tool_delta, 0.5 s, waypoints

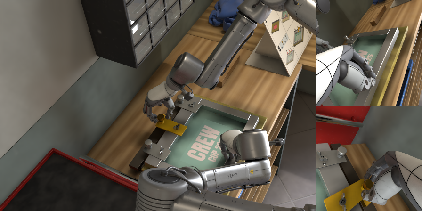R -101 1027 906, 2 100 1, -100 2 -2, 27, tips 15 29 134, 25 72 136, 7 73 135, -11 44 71. L 136 1048 734, 0 100 1, 36 1 -93, 0, tips 18 -44 133, 24 -57 134, 6 -59 134, -11 -61 131. Base. Camera 1926, -8 73 68, 99 11 0

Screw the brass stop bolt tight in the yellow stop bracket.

R497504498498500425501t500500500i500500500m500500500r500500499 L498501511499500500502t499502501i501498501m500499501r500499500 B500500500
